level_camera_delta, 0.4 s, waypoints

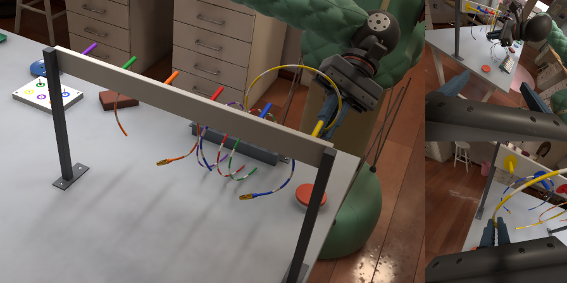R 231 494 670, -45 56 -70, -86 -49 16, 8. L 526 473 677, -91 37 21, 15 -18 97, 110. Camera 1494, 5 62 78, 100 -8 0

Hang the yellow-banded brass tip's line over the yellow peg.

R533525432497523514492 L499500501500500500500
